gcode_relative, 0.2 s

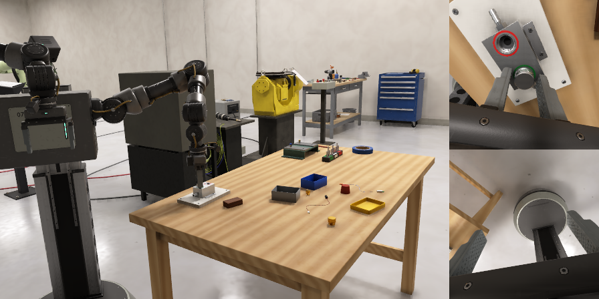R 451 70 316, 0 0 -100, 0 -100 0, 110. L 254 564 74, 0 0 -100, 100 -9 0, 34. Base. Camera 1674 270 553, -94 27 -23, 28 96 -4

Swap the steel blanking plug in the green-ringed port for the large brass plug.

T2 G91 G1 X0.0 Y0.0 Z0.0 A0.0 B0.0 C0.2 S0.5
